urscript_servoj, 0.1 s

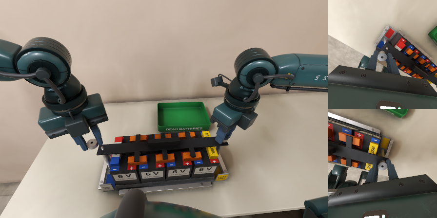R joints 108 63 -103 131 -82 87 -138, 338 -228 148, 0 0 -100, 42 -91 0, 25. L joints 122 38 -113 122 -70 75 94, 356 125 180, 0 0 -100, 30 -95 0, 25. Torso joints 351. Base. Head -10 42. Camera 111 -15 486, 73 -13 -67, -17 -98 0
servoj([1.8808, 1.0987, -1.8035, 2.2834, -1.4307, 1.5129, -2.4093]) # right
rq_move(198) # right
servoj([2.1362, 0.6601, -1.9764, 2.1373, -1.2144, 1.3158, 1.6449]) # left
rq_move(197) # left
set_torso([0.351])
set_base([0.000, 0.000, 0.0000])
set_head([-0.1752, 0.7332])

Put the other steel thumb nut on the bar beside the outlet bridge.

servoj([1.8789, 1.0979, -1.8049, 2.2828, -1.4334, 1.5105, -2.4095]) # right
rq_move(255) # right
servoj([2.1610, 0.6193, -2.0004, 2.1008, -1.1838, 1.2964, 2.0157]) # left
rq_move(255) # left
set_base([0.000, 0.000, -0.0001])
